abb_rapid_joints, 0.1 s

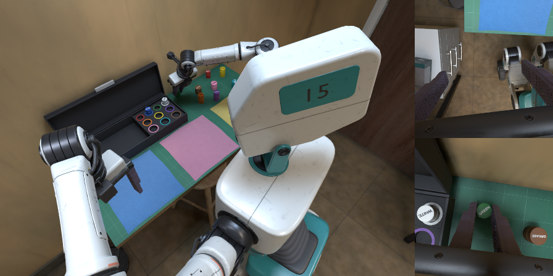R joints 113 35 -120 76 -88 63 51, 659 -275 835, 42 -8 -91, -19 -98 0, 25. L joints 6 136 26 105 -36 101 -151, 305 318 1067, 0 0 -100, 0 -100 0, 128. Torso joints 199. Base. Camera -20 366 1646, 38 -48 -79, -80 -60 -2
T_ROB_R: MoveAbsJ [112.8,35.2,-119.7,76.4,-87.7,62.8,51.5], vmax, fine, tool0;
T_ROB_R: g_MoveTo 24.6;
T_ROB_L: MoveAbsJ [5.7,135.9,25.7,105.1,-36.3,101.0,-150.5], vmax, fine, tool0;
T_ROB_L: g_MoveTo 128.0;
Set_torso [199.1];
Set_base [0.0,0.0,0.0];

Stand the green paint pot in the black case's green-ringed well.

T_ROB_R: MoveAbsJ [115.5,34.8,-118.0,74.9,-85.6,66.7,49.4], vmax, fine, tool0;
T_ROB_R: g_MoveTo 18.6;
Set_base [-0.2,0.0,0.0];
